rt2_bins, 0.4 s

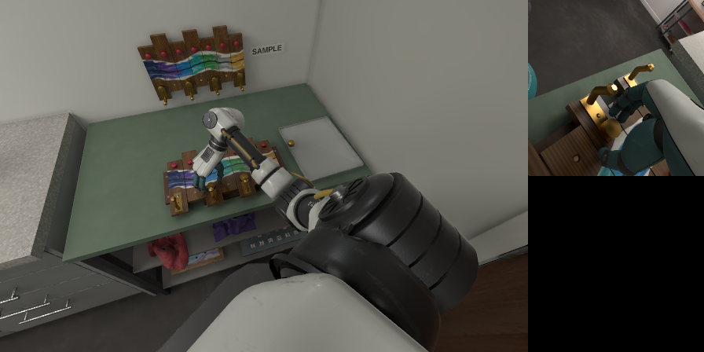R 457 -257 51, 1 5 -100, 5 100 5, 42, tips 15 18 124, 24 76 125, 6 75 125, -10 40 66, -21 39 59. Base. Head -48 54. Camera 42 -59 685, 40 -43 -81, -74 -67 0

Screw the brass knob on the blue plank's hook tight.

0 128 133 128 126 128 128 207 128 138 128 128 118 128 128 118 128 128 128 128 128 128 128 128 128 128 128 128
